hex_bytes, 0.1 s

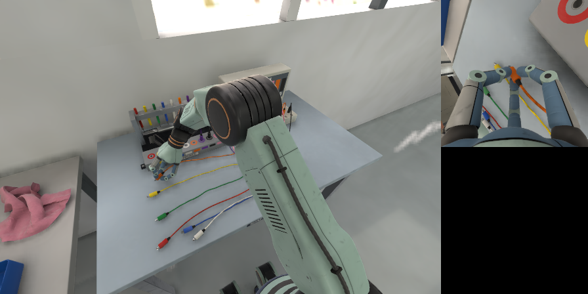R -238 590 402, -48 80 -36, 64 60 48, 11, tips 0 -14 145, 12 6 144, -12 6 145. Base. Camera 631, 0 73 69, 100 0 0

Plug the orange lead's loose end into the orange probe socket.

80482A75E73A7FB7EDFFF8008147FD7F27FF7FF800800800800800800
